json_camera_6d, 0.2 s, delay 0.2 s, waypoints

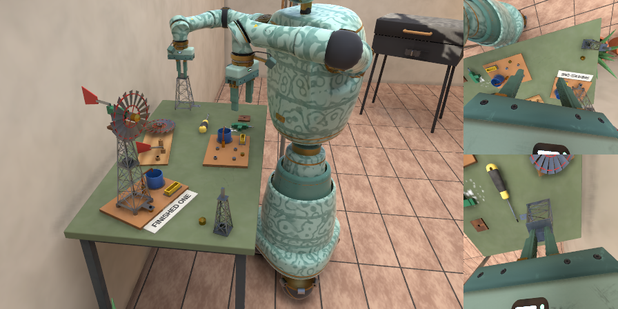R -224 -364 1625, -1 86 52, -99 -7 11, 15. L 32 -159 1092, 0 86 51, -57 42 -71, 67. Base. Camera 729, 0 -86 -51
{"right": {"position": [-0.224, -0.364, 1.625], "rotation": [-0.131, 0.511, -0.850, -0.991, -0.075, 0.107], "gripper": 0.015}, "left": {"position": [0.032, -0.159, 1.092], "rotation": [0.823, 0.291, -0.488, -0.568, 0.421, -0.707], "gripper": 0.067}, "base": [0.000, 0.000, 0.000]}

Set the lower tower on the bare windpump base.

{"right": {"position": [-0.204, -0.352, 1.528], "rotation": [-0.130, 0.511, -0.850, -0.992, -0.074, 0.107], "gripper": 0.000}, "left": {"position": [0.031, -0.158, 1.091], "rotation": [0.826, 0.285, -0.486, -0.563, 0.419, -0.712], "gripper": 0.067}, "base": [0.000, 0.000, 0.001]}
